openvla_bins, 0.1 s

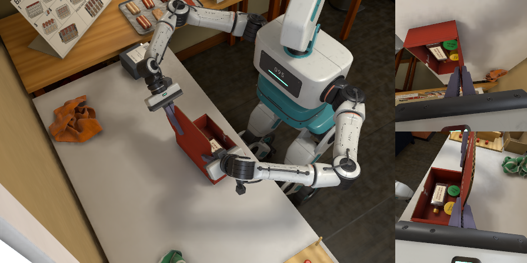R -57 -3 1486, 45 85 28, -79 52 -31, 2. L 32 87 1417, -39 -9 92, -81 50 -30, 7. Base. Camera 1388, -3 -55 -84

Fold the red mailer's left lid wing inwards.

128 128 128 128 128 128 60 128 128 128 128 128 128 0 128 128 128
